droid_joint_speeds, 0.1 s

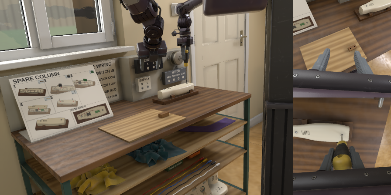R joints 18 86 -35 66 -72 4 92, 346 -654 989, 1 0 -100, -39 -92 0, 33. L joints 96 22 -128 122 -16 -32 -73, 379 -81 1027, 34 -57 -75, -86 -50 0, 55. Torso joints 883. Base. Camera 17 939 1182, 34 -90 -26, -94 -33 -8

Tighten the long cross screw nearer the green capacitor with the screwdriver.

[0.01, 0.08, -0.12, 0.14, 0.12, 0.02, -1.91, 1.00, 0.00, 0.00, 0.00, 0.00, 0.00, 0.00, 0.00, 0.50, 0.000, 0.000, 0.000, 0.00]
